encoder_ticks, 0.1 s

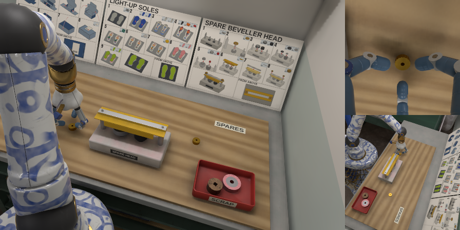R joints -35 20 -11 115 5 46 -51, 425 175 40, 0 0 -100, 31 95 0, 40, tips 0 -28 133, 24 14 133, -24 14 133. Torso joints 487. Base. Camera -146 -237 721, 73 10 -67, 25 -96 13
1655,2277,1927,3351,2109,2570,1463,40,0,-28,133,24,14,133,-24,14,133,487,0,0,2048

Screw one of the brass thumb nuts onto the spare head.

1659,2296,1931,3358,2114,2545,1459,40,0,-28,133,25,14,133,-24,14,133,487,0,0,2048
